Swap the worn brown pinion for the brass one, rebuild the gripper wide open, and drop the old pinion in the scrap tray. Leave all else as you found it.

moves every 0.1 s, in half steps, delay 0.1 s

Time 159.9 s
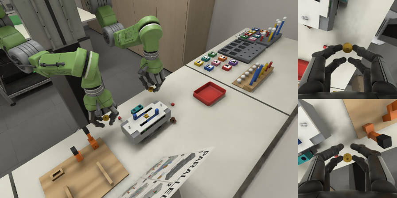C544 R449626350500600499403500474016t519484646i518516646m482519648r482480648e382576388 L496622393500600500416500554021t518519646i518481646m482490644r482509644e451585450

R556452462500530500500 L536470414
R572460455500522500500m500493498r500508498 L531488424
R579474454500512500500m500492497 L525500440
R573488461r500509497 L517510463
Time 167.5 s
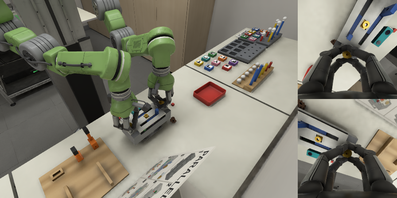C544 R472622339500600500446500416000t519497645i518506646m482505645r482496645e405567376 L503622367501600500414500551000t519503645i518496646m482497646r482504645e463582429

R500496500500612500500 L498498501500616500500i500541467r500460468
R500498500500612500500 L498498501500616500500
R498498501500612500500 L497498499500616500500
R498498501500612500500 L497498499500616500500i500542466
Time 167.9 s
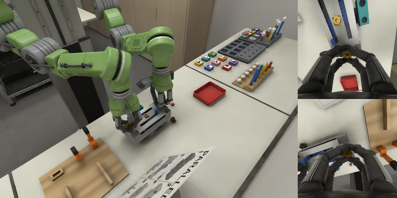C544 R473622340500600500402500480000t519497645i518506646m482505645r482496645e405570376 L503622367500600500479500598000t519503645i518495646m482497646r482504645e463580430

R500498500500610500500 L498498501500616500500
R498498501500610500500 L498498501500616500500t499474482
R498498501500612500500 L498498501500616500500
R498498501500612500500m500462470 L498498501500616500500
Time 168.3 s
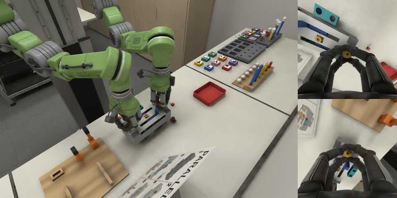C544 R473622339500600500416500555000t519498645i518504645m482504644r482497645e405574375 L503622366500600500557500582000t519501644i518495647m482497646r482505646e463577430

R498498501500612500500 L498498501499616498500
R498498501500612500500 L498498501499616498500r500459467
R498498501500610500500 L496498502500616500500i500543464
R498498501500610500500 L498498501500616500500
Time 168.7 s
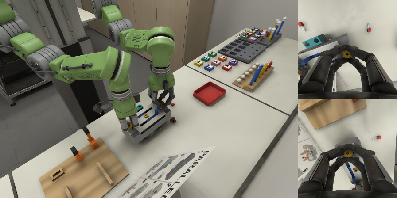C544 R473622339500600500481500598000t519499644i518505646m482503644r482497645e406576375 L503622366500600500599500514000t519501644i518494647m482496646r482505646e462574431

R498498501500612500500 L498498501500616500500
R499498503500612500500i500458466 L498498501499616498500t499478484
R499498503500612500500 L498498501499616498500
R499498503502610499500 L496498502500616500500t499478485
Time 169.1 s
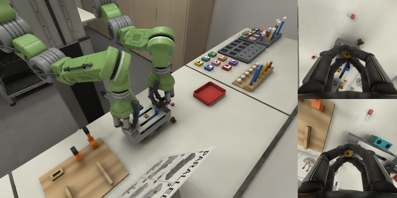C544 R472622339500600500556500583000t519500643i518505647m482503644r482497645e407579375 L503622366500600500577500437000t519498642i518494647m482496646r482505646e462571431

R500498500502610499500t499525483i500458465 L498498501500616500500
R500498500500612500500 L498498501500616500500
R498496501500612500500 L498498501500616500500i500545463
R498498501500612500500 L498498501499616498500
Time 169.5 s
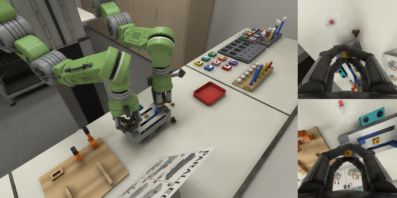C544 R472622339500600500598500519000t519500643i518507647m482503644r482496646e407581374 L503622366500600500506500400000t519498642i518492648m482496646r482505646e462567431

R500498500500612500500 L498498501498616501500
R500498500500610500500i500456464 L499498503498616501500
R500498500500610500500r500540467 L499498503500616500500
R498498501500604500500 L498498501499608498500
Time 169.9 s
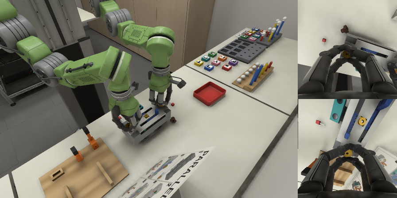C544 R473622339500600500583500444000t519500643i518508648m482502644r482495646e408583374 L503622366500600500431500428000t519498642i518492648m482496646r482505646e462564432

R498498501500568500500i500455463 L498500501500570500500
R498498501500528500500m500464471 L500498500500528500500
L500498500t499481487i500543466m500539469r500461471
Lt499485491i500538473m500534476r500467477
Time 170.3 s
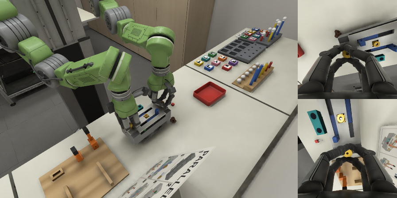C544 R472622339500600500554500416000t519500643i518508648m482502644r482495646e408584374 L503622367500600500408500462000t519498642i518492648m482496646r482505646e462563432

R500496500499498498500t499524483i500456464m500464472 L498498501500498500500t499484490i500539472m500535474r500466476
R498488501499484498500t499516490i500465475m500473482r500532478 L498490501500484500500t499491495i500530480m500526483r500474484
R498480501500466500500t499500499i500487491m500494496r500511493 L500482500500464500500t499505501i500511492m500507494r500493495
R499482503500434500500t499487503i500504498m500511502r500494499 L500482500500434500500t499515505i500496498m500492500r500507501
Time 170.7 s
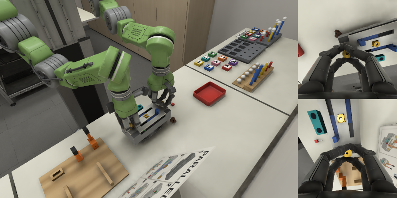C544 R473621339501600500560500420000t519500643i518508648m482501644r482493647e408583374 L503621366500600500411500455000t519498642i518491648m482495647r482505646e462563432

R499494503500406500500t500487503i500506499m500512503r500493499 L499490503500408500500t499515505i500495499m500491500r500509501
R498500501500392500500m500510503r500494500 L497498503500392500500i500495500
R496500502500390500500t500496501 L498500501500390500500
R496498502498390501500i500501500 L498500501500390500500t500501500
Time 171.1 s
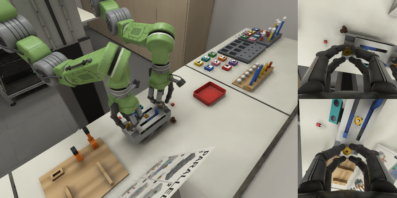C544 R473620339500600500596500473010t519487646i518513647m482513646r482487646e408581374 L503620367500600500456500410011t518514647i518487647m482487646r482513647e462566431

R498498501498390501500 L498498501500390500500
R498498501500390500500 L498498501500390500500
R498500501500390500500 L498500501500390500500
R499498503500390500500 L498500501500390500500
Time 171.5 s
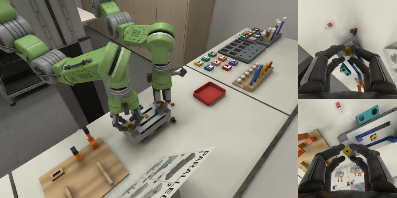C544 R473620339500600500588500548012t518486646i518514646m482514647r482486646e407579374 L503620366500600500532500405012t518514647i518486647m482486646r482514647e462570431

R499498503500390500500 L498498501500390500500
R498498501500390500500 L498498501500390500500
R498500501500388500500 L498498501500390500500
R498498501499388498500 L499500503501390502500
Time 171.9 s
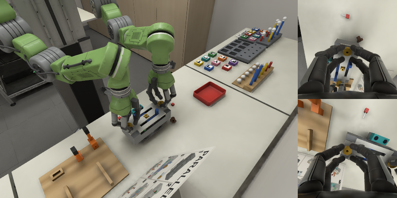C544 R473620339500600500528500596012t518486646i518514646m482514647r482486646e407576375 L503620366500600500590499456012t518514647i518486647m482486646r482514647e462573431

R498498501499390498500 L498498501501390502500
R496498502498390501500 L498498501500390500500
R498498501498390501500 L498498501500390500500
R499500503500390500500 L499500503500390500500
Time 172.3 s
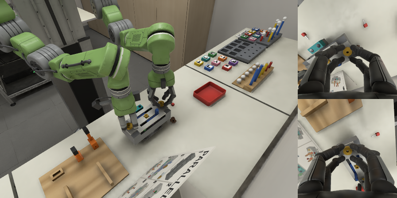C544 R473619339500600500452500588012t518486646i518514646m482514647r482486646e406573375 L503620366500600500595500531012t518514647i518486647m482486646r482514647e463576430

R498500501500390500500 L499500503500390500500
R498498501500390500500 L498498501500390500500
R498498501499390498500 L498498501500390500500
R498498501499390498500 L498498501500392500500
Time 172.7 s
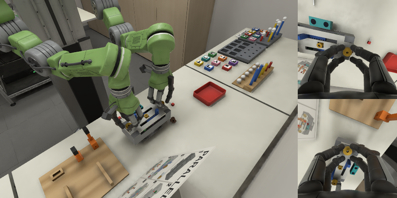C544 R473620339500600500404500528012t518486646i518514646m482514647r482486646e406570375 L503620366500600500545500589012t518514647i518486647m482486646r482514647e463580429

R496498502500390500500 L498498501498392501500e505508496
R498498501500390500500 L498498501498390501500
R498498501500390500500e502490499 L499498503500390500500e501500497
R498500501499390498500 L499500503500390500500
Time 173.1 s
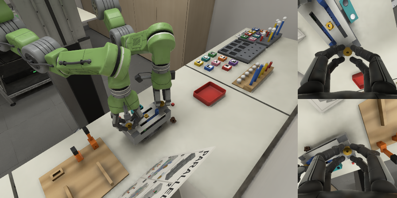C544 R473619339500600500412500452012t518486646i518514646m482514647r482486646e405567376 L503620366500600500469501595012t518514647i518486647m482486646r482514647e464581428

R499500503499394498500 L498502501500394500500
R499510503500418500500e498480501 L498510501498418501500
R498516501500446500500 L498516501500446500500
R498514501500474500500 L499514503500474500500
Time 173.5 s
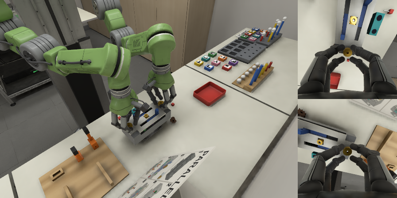C544 R473621340500600500460500409012t518486646i518514646m482514647r482486646e405565376 L503621366500600500418500557012t518514647i518486647m482486646r482514647e464584428

R498504501
hold
L496498502500500500500
Rt500502500i500497500m500497500r500502500 Lt500497500i500503500m500502500r500497500
Rt500505500i500495500m500495500r500504500 L498498501t500495500i500505500m500505500r500495500
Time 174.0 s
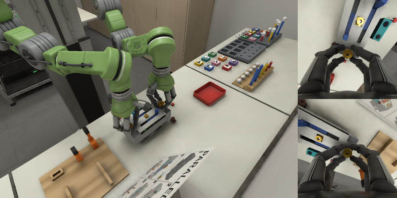C544 R473622339500600500466500406011t518486646i518514646m482514647r482486646e405565376 L503623366500600500414500551012t518514647i518486647m482486646r482514647e464584428

Rm500495500r500505500 Lt500495500i500505500r500495500
Rt500505500i500495500m500495500r500505500 Lt500495500i500506500m500505500r500495500
Rt500505500i500495500m500495500r500505500 Lt500495500i500506500m500505500r500495500
Rt500504500i500495500m500495500r500505500 Lt500495500m500505500r500495500
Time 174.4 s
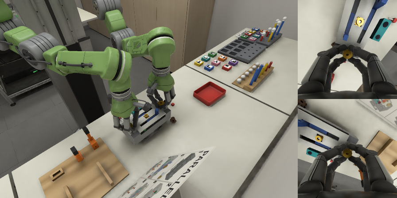C544 R473622339500600500466500406001t518492646i518509647m482509647r482490647e405565376 L503623366500600500414500551001t518509647i518492647m482491647r482509647e464584428

Rt500504498i500493497m500492497r500507497 Lt500495497i500508496m500507496r500492496
Rt500513493i500481489m500480489r500519489 Lt500485491i500523486m500522487r500478487
Rt500520487i500470480m500470480r500529481 Lt500473483i500537473m500536475r500464474
Rt500523486i500468478m500467478r500532479 Lt500470481i500541469m500539471r500460470
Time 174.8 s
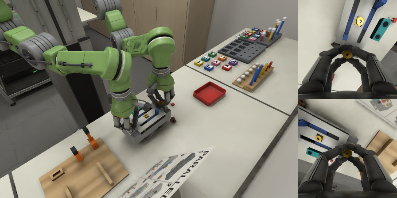C544 R473622339500600500466500406000t519494646i518505646m482505646r482494646e404565376 L503623366500600500414500551000t519505646i518495646m482494645r482505646e464584428

R498496501499506498500t500524486i500467477m500466477r500533478 L498496501500508500500
R498496501500544500500t500526483i500463473m500463473r500536474 L498496501500546500500t500471481i500541468m500539471r500460470
R498498501500588500500t500525485i500464475m500464475r500535476 L498496501500588500500t500471480i500542467m500539470r500460469
R500498500500612500500t499523487i500467478m500467478r500532479 L498498501499610498500t500470479i500543465m500540468r500459467
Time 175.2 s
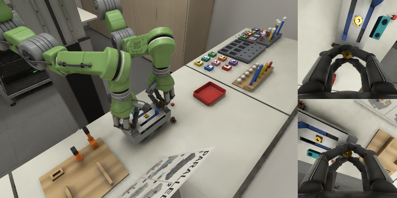C544 R472622339500600500448500415000t519497645i518503645m482504645r482496645e404566376 L503623367500600500426500567000t519504645i518495646m482496645r482505646e464583429

R500498500500616500500t499524484i500465474m500465474r500534475 L498498501499616498500
R498498501500616500500t499527481i500461470m500462470r500536472 L498496501500616500500
R498498501500616500500t500528480i500461468m500460467r500538470 L498496501500616500500
R498498501500616500500 L498498501500616500500
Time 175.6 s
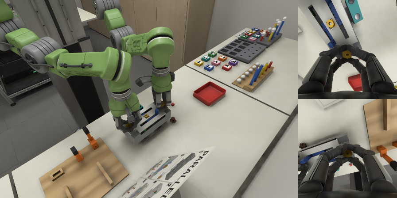C544 R473622340500600500402500480000t519497645i518503645m482503646r482498644e405570376 L503623366500600500498500600000t519504645i518495646m482496645r482505646e463581429

R498498501500616500500 L498498501500616500500
R498498501500618500500t499528480 L498496501500616500500
R498498501500618500500 L498496501499616498500
R498498501500618500500 L498498501499616498500
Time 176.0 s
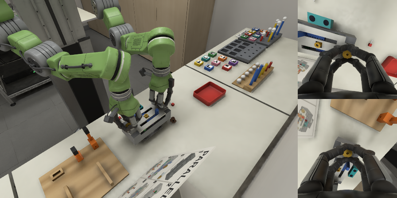C544 R473622339500600500419500559000t519496645i518503645m482505646r482498644e405573376 L503623366500600500572500569000t519504645i518495646m482496645r482505646e463579430

R498498501500616500500 L498498501499616498500
R498498501500616500500i500461469 L498496501500616500500
R498498501500616500500 L498496501500616500500
R498498501500616500500 L498498501499616498500
